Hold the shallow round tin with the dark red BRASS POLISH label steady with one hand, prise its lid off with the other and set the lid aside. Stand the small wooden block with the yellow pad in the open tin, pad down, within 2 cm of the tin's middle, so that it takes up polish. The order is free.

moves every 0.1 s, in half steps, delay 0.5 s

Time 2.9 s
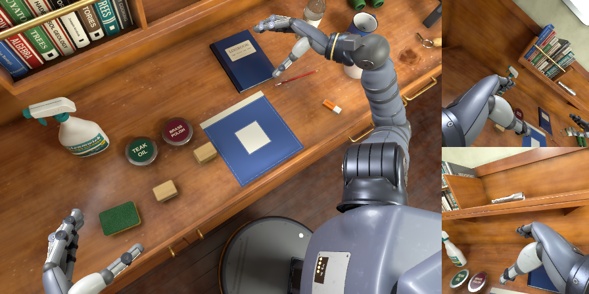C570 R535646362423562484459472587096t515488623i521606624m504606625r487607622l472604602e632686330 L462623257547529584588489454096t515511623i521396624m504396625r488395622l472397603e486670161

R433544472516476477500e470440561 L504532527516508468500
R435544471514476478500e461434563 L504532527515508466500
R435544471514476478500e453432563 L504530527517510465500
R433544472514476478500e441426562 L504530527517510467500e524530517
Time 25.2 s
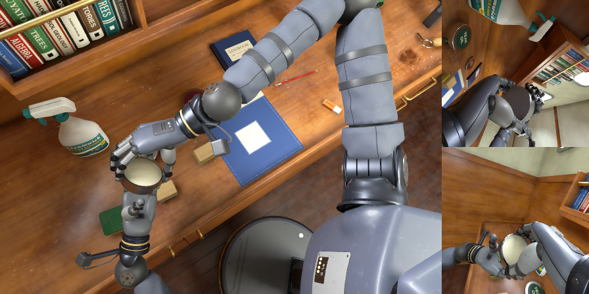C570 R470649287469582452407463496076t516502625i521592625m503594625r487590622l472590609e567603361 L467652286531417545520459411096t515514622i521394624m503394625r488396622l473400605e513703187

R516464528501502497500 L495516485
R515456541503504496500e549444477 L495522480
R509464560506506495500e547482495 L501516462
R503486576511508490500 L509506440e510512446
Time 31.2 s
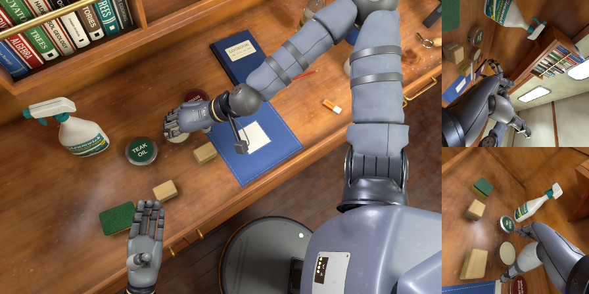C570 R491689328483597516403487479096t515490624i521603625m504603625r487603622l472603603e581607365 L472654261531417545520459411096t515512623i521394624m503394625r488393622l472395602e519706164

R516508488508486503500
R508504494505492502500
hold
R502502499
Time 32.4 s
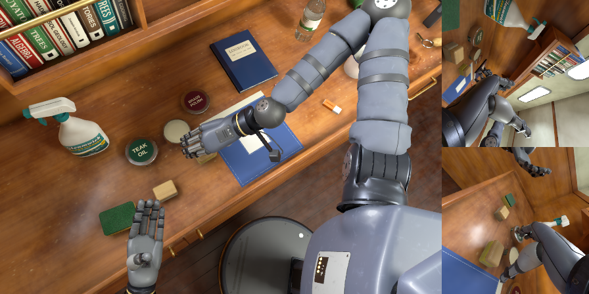C570 R501693321467591525417484446096t515490624i521603625m504603625r487603622l472603603e592615367 L472654261531417545520459411096t515512623i521394624m503394625r488393622l472395602e519706164

R500546500t499500500i500499500m500499500
R500540500t500508501i500495500m500497500l500498501e504554505
R501528502t500516501i499491501m500495500e499526503
R502516499t500497499i500502499m500501500l500498501e494506501
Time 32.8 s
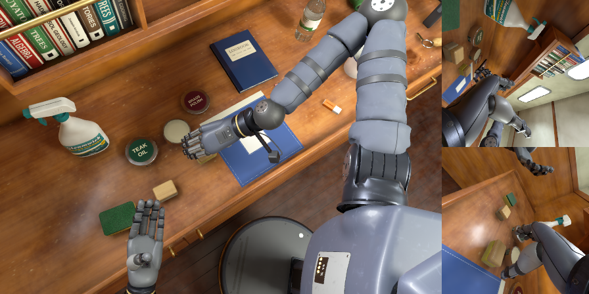C570 R501696320467591525417484446088t515496625i521599625m504598625r488599622l472600604e592618367 L472654261531417545520459411096t515512623i521394624m503394625r488393622l472395602e519706164

R500508500i500505499l500499501
R500504500m500503500
Rl500501500
hold
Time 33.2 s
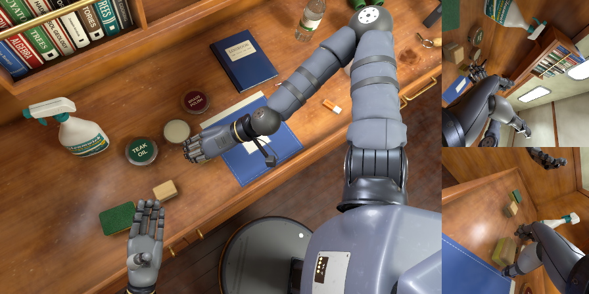C570 R501706321467591525417484447078t515502626i521594626m504596625r488598622l472598605e593630369 L472654261531417545520459411096t515512623i521394624m503394625r488393622l472395602e519706164

Rt500501500i500498500m500498500r500499500l500499500
Rt500505500i500494500m500495500r500496500l500496502
Rm500495500r500496500l500495502
Rt500504500i500495500m500495500r500496500l500495502
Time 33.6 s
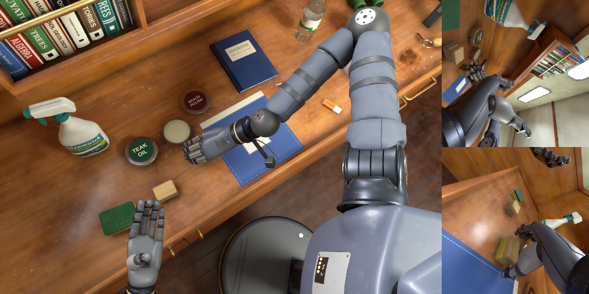C570 R501707321467591525417484446085t515497625i521597625m504597625r488598622l472597606e592631369 L472654261531417545520459411096t515512623i521394624m503394625r488393622l472395602e519706164

Rt500504500i500494500m500495500r500496500
Rt500504500i500494500m500495500r500496500l500494501
Rt500504500i500494500m500495500r500495500l500496500
Rt500504500i500495500m500495500r500495500l500497500
Rt500504500i500495500m500495500r500495500l500497500
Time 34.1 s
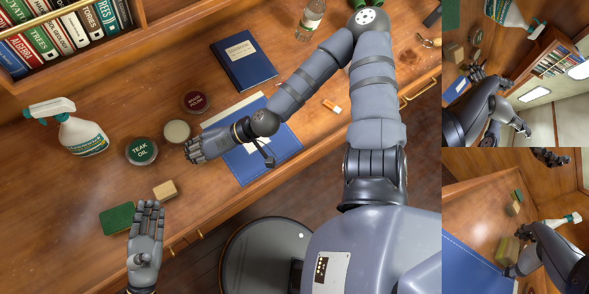C570 R501707321467591525417484446076t515501625i521592625m504593625r488595622l472593608e592631369 L472654261531417545520459411096t515512623i521394624m503394625r488393622l472395602e519706164

Rt500504500i500495500m500495500r500495500l500496500
Rt500499500i500499500m500495500r500495500l500496500
Rt500501500m500499500r500494500l500496500
Rt501513500i500494500m500498500r500494500
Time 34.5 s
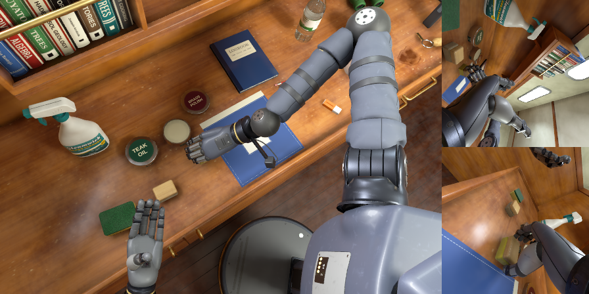C570 R501707321467591525417484446065t515506625i521585625m504587625r488589622l473585610e592631369 L472654261531417545520459411096t515512623i521394624m503394625r488393622l472395602e519706164

Rt502525497i500488499m500496499
Rt502530495i500485498m500493499
Ri499484497m500492498
Rt501529495i499481497m500488498r500497500l500497500
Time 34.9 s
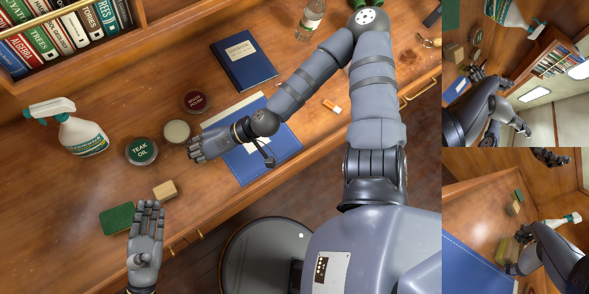C570 R501707321467591525417484446059t515507625i521581625m504582625r488583622l473581609e592631369 L472654261531417545520459411096t515512623i521394624m503394625r488393622l472395602e519706164

R499490498
R499476498
R495454503500502500500
R489436510500504500500
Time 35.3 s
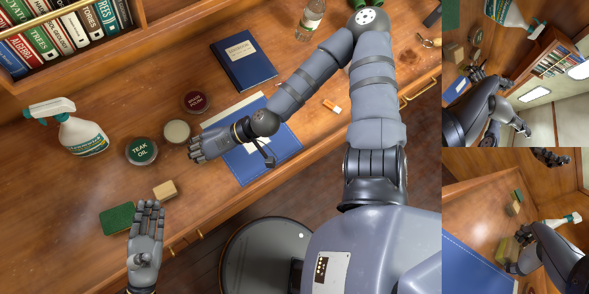C570 R501707321467591525417484446055t515511625i521581626m504582625r488577622l473579610e592631369 L472654261531417545520459411096t515512623i521394624m503394625r488393622l472395602e519706164

R471438523500512500500
R451452537500518500500e470452492
R437476548500524500500e449470496
R429496552500526500500
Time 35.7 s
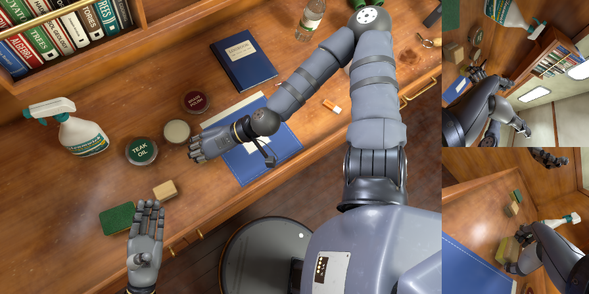C570 R501705321467591525417484446055t515511625i521581625m504582625r488574622l473576610e592630369 L472654261531417545520459411096t515512623i521394624m503394625r488393622l472395602e519706164

R436512546500524500500
R448520536500518500500
R467520523501512502500
R486516511501506502500
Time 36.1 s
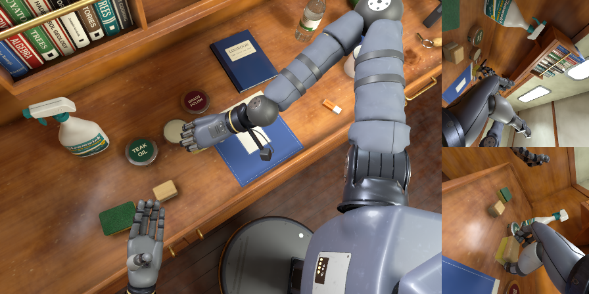C570 R495693325469591528413484453055t515511625i521580625m504582625r488574622l473576610e589616367 L472654261531416545520459411096t515512623i521394624m503394625r488393622l472395602e519706164

R496508506
R499504503
hold
hold
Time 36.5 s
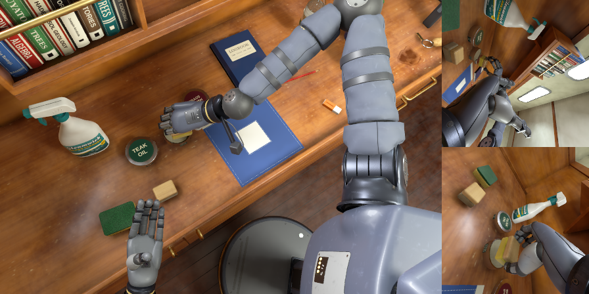C570 R482694335475591532406485469055t515511625i521580625m504582625r488574622l473576610e575613366 L472654261531416545520459411096t515512623i521394624m503394625r488393622l472395602e519706164

R500506500
R500514500
R502522499
R502524499
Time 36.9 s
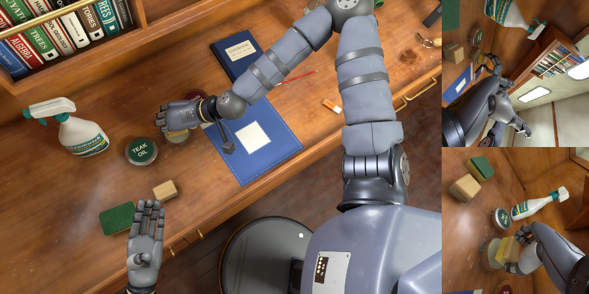C570 R480697337475591533406484471055t515511625i521580625m504582625r488574622l473576610e572615366 L472654261531417545520459411096t515512623i521394624m503394625r488393622l472395602e519706164

R500518500
R500510500
R500508500
hold
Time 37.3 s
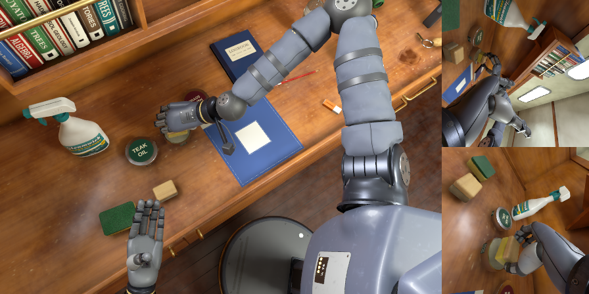C570 R480698337475591533406484471055t515511625i521580625m504582625r488574622l473576610e572616366 L472654261531417545520459411096t515512623i521394624m503394625r488393622l472395602e519706164

R501502502
R501498502
hold
hold
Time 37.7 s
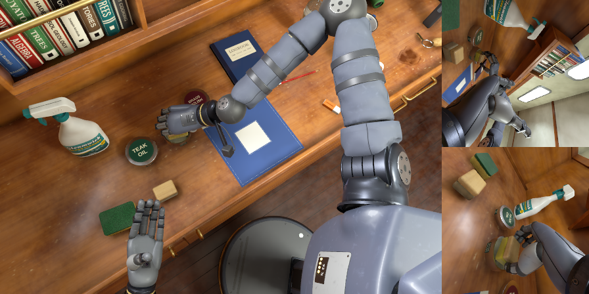C570 R480702337475591534406484471055t514511625i521580625m504582625r488574622l473576610e571618367 L472654261531417545520459411096t515512623i521394624m503394625r488393622l472395602e519706164

hold
Rt501515498i500491499m500494499
Rt499500500i500500501m500499500
Rt500499500i500502500m500502500r500502500l500502500
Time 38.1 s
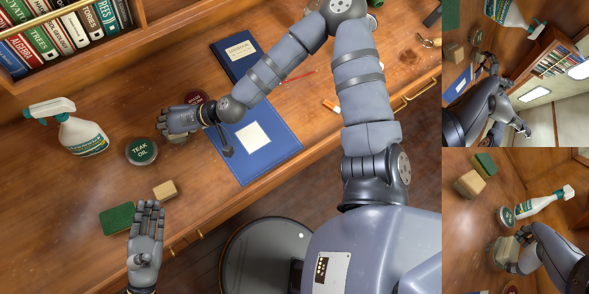C570 R480701337475591533406484471055t514511625i521580625m504582625r488574622l473576610e571617367 L472654261531417545520459411096t515512623i521394624m503394625r488393622l472395602e519706164

Rt500498500i500503500m500503500r500503500l500503500
Rt500497500i500504500m500504500r500505500l500505500
Rt501493500i500507500m500507500r500512500l500510500
R500500500500502500500t501486500i500514500m500514500r500520500l500519496
Ri500513500r500518500l500516495
Rr500511499l500510496
hold
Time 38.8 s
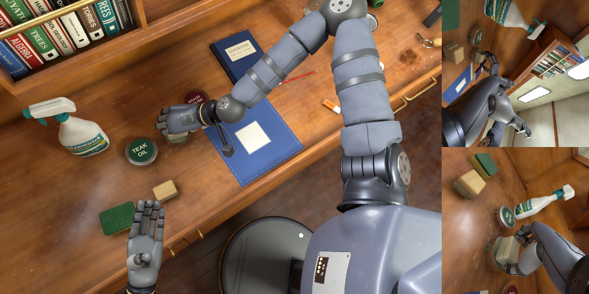C570 R480701337475591533406484471061t514508625i521584626m503585625r488577622l472578610e571617367 L472654261531417545520459411096t515512623i521394624m503394625r488393622l472395602e519706164

R500496500l500501500
R500488500
R502476499
R504462498
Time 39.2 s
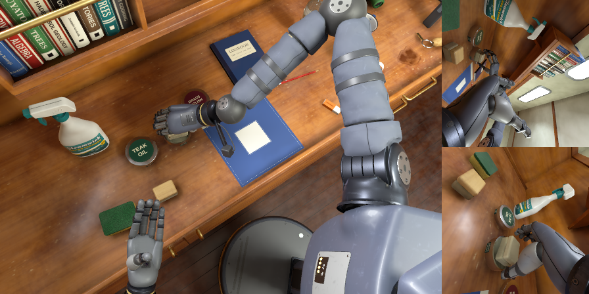C570 R480701337475591534405484472089t515495625i521599626m503598626r488597622l472597606e571617367 L472654261531417545520459411096t515512623i521394624m503394625r488393622l472395602e519706164

R513450496
R528442493
R541442489
R549450487
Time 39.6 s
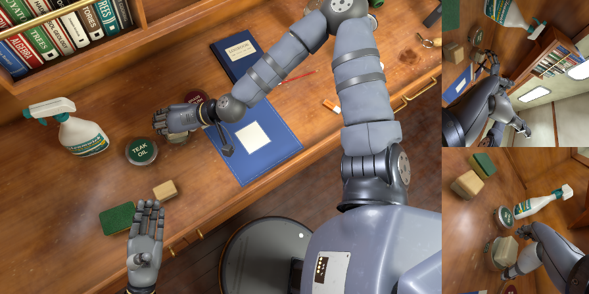C570 R480700337475591533405484472091t515494624i521600626m503599625r488600621l472599605e571617367 L472654261531417545520459411096t515512623i521394624m503394625r488393622l472395602e519706164

R551456486e569514500
R552456484e563490492
R554456483t500501500e557454479
R548460488e549440472
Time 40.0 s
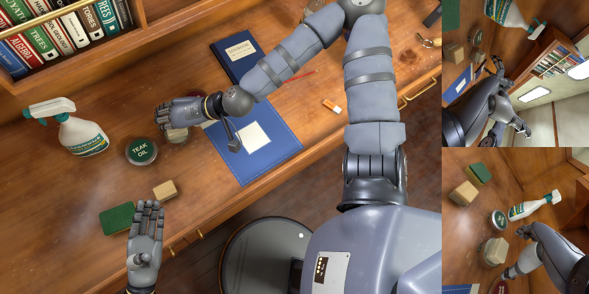C570 R484689336475591533405484472091t515494624i521600626m503599625r488600621l472599605e578613366 L472654261531417545520459411096t515512623i521394624m503394625r488393622l472395602e519706164

R534470492e537452476
R520482495e521470483 L500500500
Re508486494
hold
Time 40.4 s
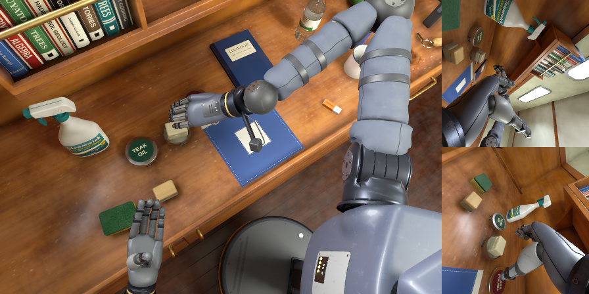C570 R495679333475591533405484472091t515494624i521600626m503599625r488600621l472599605e592613366 L472654261531417545520459411096t515512623i521394624m503394625r488393622l472395602e519706164

hold
hold
hold
hold
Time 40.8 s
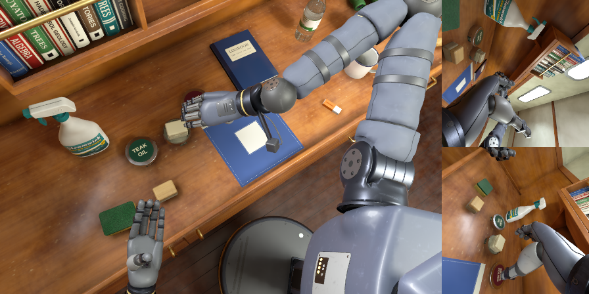C570 R502674331475591533405484472090t515495625i521600626m503599625r488600621l472599605e600604361 L472654261531417545520459411096t515512623i521394624m503394625r488393622l472395602e519706164

hold
hold
hold
hold
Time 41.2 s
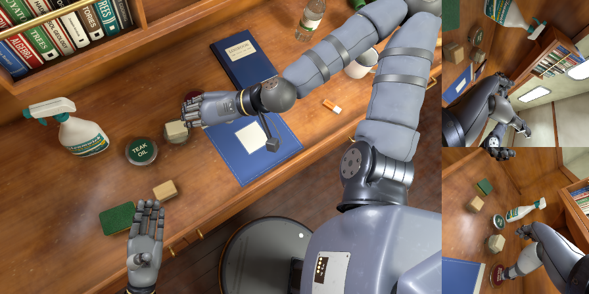C570 R502674331475591533405484472090t515495625i521600626m503599625r488600621l472599605e600603361 L472654261531417545520459411096t515512623i521394624m503394625r488393622l472395602e519706164

hold
hold
hold
hold
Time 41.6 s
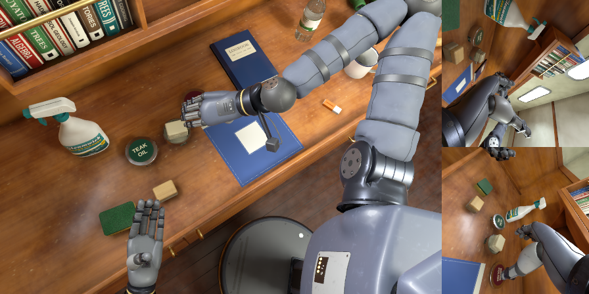C570 R502674331475591533405484472090t515495625i521600626m503599625r488600621l472599605e600603361 L472654261531417545520459411096t515512623i521394624m503394625r488393622l472395602e519706164

hold
hold
hold
hold
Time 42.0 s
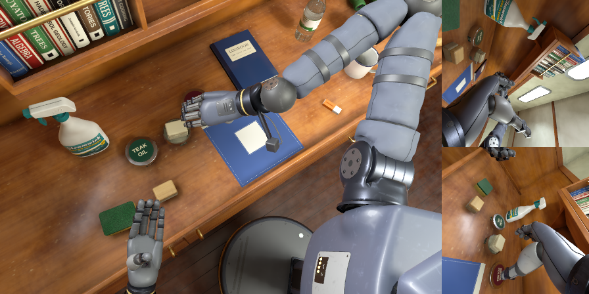C570 R502674331475591533405484472090t515495625i521600626m503599625r488600621l472599605e600603361 L472654261531417545520459411096t515512623i521394624m503394625r488393622l472395602e519706164

done
